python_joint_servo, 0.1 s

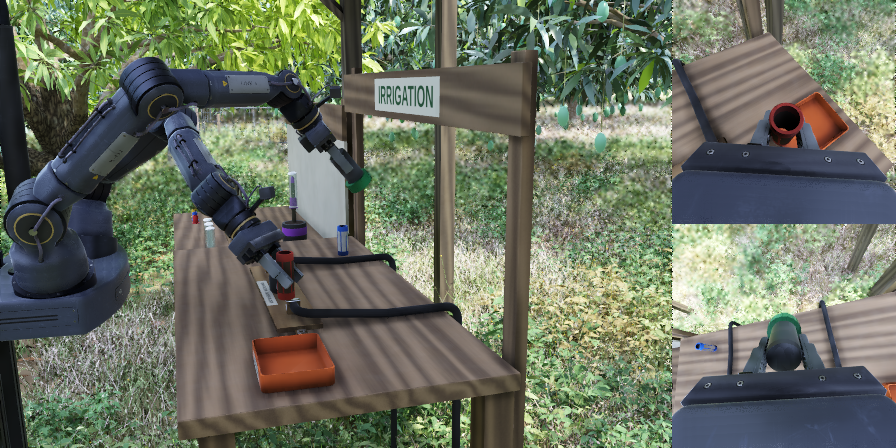R joints -2 45 35 65 -60 53 -134, 691 -57 334, 62 15 -77, 1 -98 -18, 42. L joints -41 75 20 63 -86 35 -109, 534 -333 155, 61 -41 -68, -57 -82 -1, 31. Torso joints 553. Base. Camera 429 -1528 515, 16 96 -21, 99 -17 -3
right.servo_j([-0.044, 0.781, 0.606, 1.133, -1.039, 0.921, -2.343])
right.gripper.move(0.042)
left.servo_j([-0.724, 1.309, 0.346, 1.098, -1.503, 0.612, -1.899])
left.gripper.move(0.031)
torso.move(0.553)
base.move(0.000, 0.000, 0.000)

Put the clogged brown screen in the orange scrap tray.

right.servo_j([-0.043, 0.781, 0.606, 1.134, -1.039, 0.919, -2.342])
right.gripper.move(0.036)
left.servo_j([-0.769, 1.464, 0.375, 0.892, -1.470, 0.609, -1.994])
left.gripper.move(0.027)
